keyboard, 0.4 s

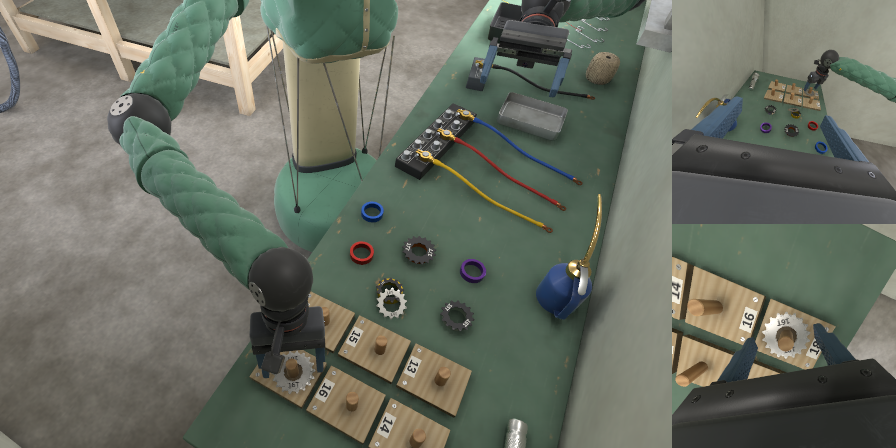R -71 734 269, 2 97 -24, -99 -1 -11, 79. L 329 470 690, -39 27 -88, -91 6 42, 110. Camera 781, 0 79 61, 100 0 0

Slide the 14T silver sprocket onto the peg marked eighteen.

R> d47 r39 w36 i7 q1 x2
